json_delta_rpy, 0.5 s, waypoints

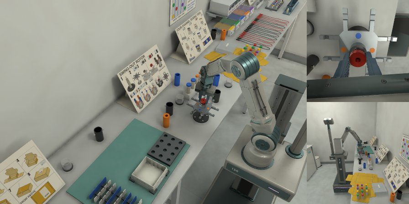R -114 -407 947, -1 0 -100, -11 99 0, 33. Base. Camera 1043 35 2083, -59 -42 -69, -57 82 -1

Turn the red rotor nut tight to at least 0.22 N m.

{"arm": {"position": {"x": 1.9, "y": -1.2, "z": 0.8}, "rotation": {"roll": -0.8, "pitch": -0.5, "yaw": -65.4}, "grip": 0.21}}
